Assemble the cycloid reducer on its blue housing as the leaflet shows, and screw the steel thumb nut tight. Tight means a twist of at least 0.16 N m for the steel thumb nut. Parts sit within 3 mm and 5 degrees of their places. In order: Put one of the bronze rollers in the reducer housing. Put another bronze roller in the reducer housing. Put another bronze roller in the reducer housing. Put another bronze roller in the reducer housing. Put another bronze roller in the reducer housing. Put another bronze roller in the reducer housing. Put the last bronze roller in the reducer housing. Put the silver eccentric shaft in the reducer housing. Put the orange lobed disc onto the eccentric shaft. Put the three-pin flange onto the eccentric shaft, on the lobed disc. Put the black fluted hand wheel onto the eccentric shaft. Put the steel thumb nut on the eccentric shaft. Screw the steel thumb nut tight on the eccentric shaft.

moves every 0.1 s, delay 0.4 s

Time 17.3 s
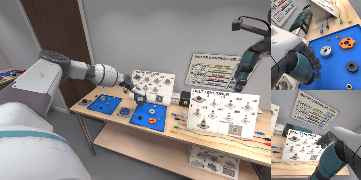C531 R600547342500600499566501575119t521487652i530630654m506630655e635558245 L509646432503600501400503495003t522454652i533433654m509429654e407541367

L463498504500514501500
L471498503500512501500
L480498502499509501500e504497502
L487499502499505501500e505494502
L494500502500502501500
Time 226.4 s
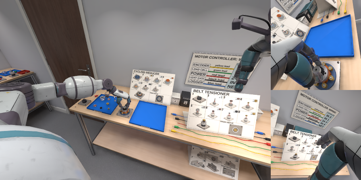C531 R600546342500600499566501575119t521487652i530630654m506630655e635558245 L477648424503600501403503476019t525462653i535421656m507424654e373565344

Lt499499500
Lm500501500
hold
hold
hold
L500495500t500504500i500496500m500496500
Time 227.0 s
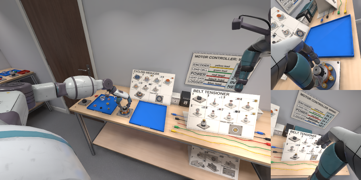C531 R600546342500600499566501575119t521487652i530630654m506630655e635558245 L477649424503600501403503476035t522470653i534415655m509415654e373565344

L500488500t500507500i500493500m500493500
L500476500t500510500i500490500m500490500
L500467499t500511500i500489500m500489500
L499458499t500512500i500489500m500489500
L499453499t500508500
L498453498
L497459496
L494471493
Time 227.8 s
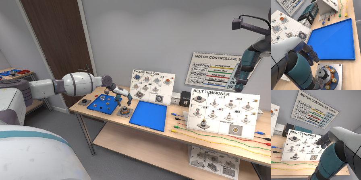C531 R600546342500600499566501575119t521487652i530630654m506630655e635558245 L478640424503600501403503476054t521479653i534405655m509405654e372560343

L492481491
L491492491
L493497493
L496500496
L498500499
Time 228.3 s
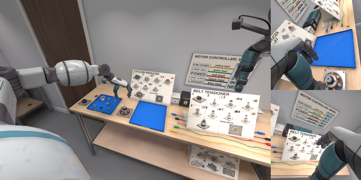C531 R600546342500600499566501575119t521487652i530630654m506630655e635558245 L476620422503600501403503476069t521487653i534397655m509397654e369546342

hold
hold
hold
hold
hold
